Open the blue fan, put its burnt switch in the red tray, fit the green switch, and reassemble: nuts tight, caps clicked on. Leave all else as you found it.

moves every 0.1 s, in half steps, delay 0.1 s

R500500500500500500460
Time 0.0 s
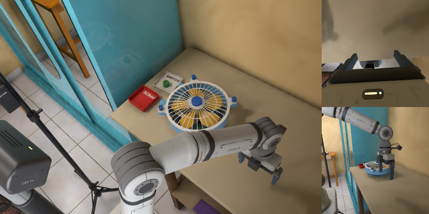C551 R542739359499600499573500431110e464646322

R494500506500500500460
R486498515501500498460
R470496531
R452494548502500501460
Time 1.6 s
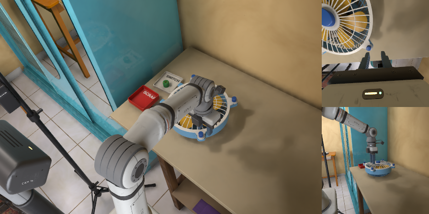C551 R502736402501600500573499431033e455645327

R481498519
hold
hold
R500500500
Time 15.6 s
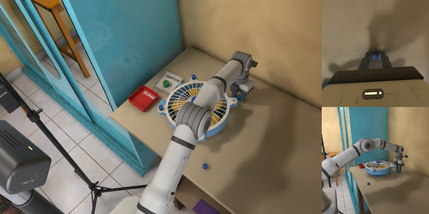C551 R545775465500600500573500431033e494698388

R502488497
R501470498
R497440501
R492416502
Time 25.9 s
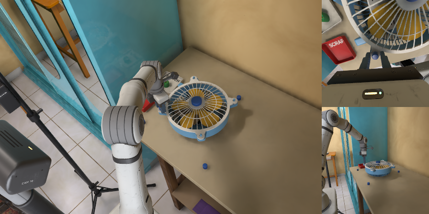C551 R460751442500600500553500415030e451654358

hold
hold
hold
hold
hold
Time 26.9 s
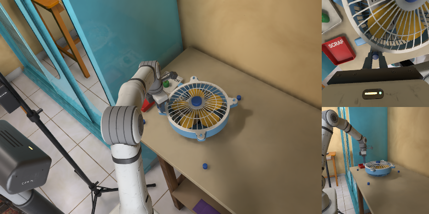C551 R460751442504600500553498415017e450654358

R500492500
R500484500501500503500
R500472500499500509500
R500462500498500511500
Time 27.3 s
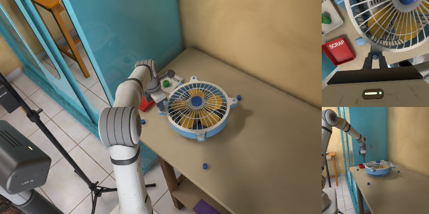C551 R460749442506600501553497415017e449654357

R500458500499500509500
R500462500500500507500
R500476500
hold
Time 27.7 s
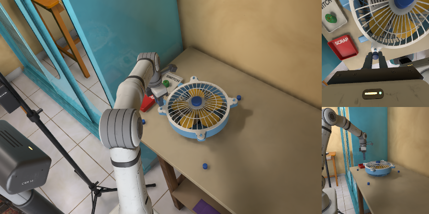C551 R460741443500600500553500415017e450653355

hold
hold
R490500489
R479500478
R461498460
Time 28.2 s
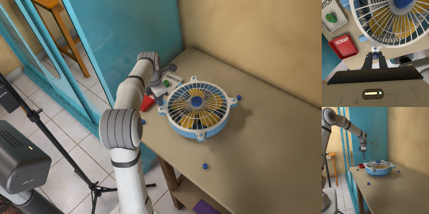C551 R460740442500600500553500415017e450652354

R448500447
R451508446
R461522457
R474554473
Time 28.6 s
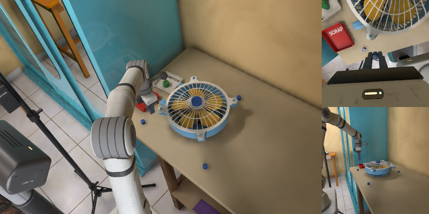C551 R450741432501600501553500415017e447649345

R484584483
R489604491
R493606496
R497594498
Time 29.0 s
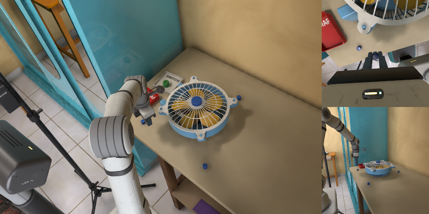C551 R446757428500600500553500415017e446650348

R501576498
R501552498
R500532500
R500514500
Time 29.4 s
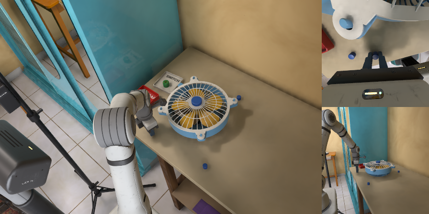C551 R446773428500600500553500415017e446654357

R500504500
hold
hold
R500502500500500500516
hold
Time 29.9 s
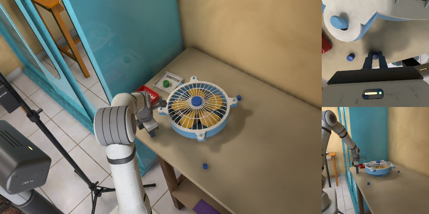C551 R446775428500600500553500415017e446654358

hold
hold
hold
hold
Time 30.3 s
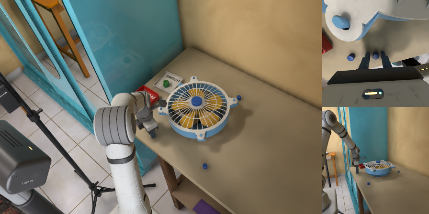C551 R445775428500600500553500415033e446654358

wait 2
R502500497
R502490497e502488501
R501476498e502474501
R499460502e500462500
R500450500e500456496
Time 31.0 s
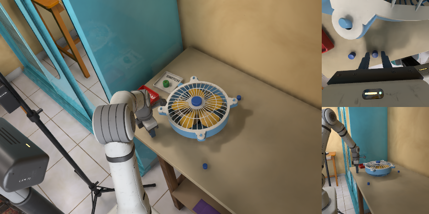C551 R446771428500600500553500415033e446652358

R500446500e500454496
R500450500e501454498
R500456500e500456500
R500458500e502458501
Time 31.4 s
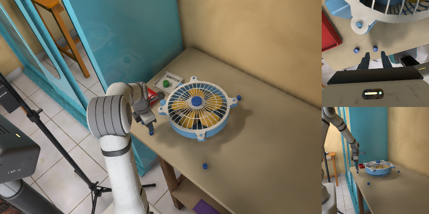C551 R446761428500600500553500415033e446642357

R500458500e500458500
R500458500e500458500
R500458500e500458500
R500460500e502458501
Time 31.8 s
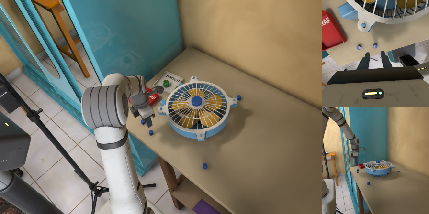C551 R446752428500600500553500415033e446633357

R500460500e501458503
R500458500e502458501
R500456500e500458500
R500460500e501458503
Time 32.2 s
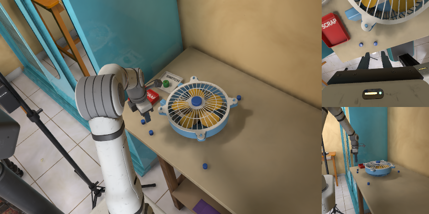C551 R446743428500600500553500415033e446624357

R500470500e500460507
R500484500e500476507
hold
hold
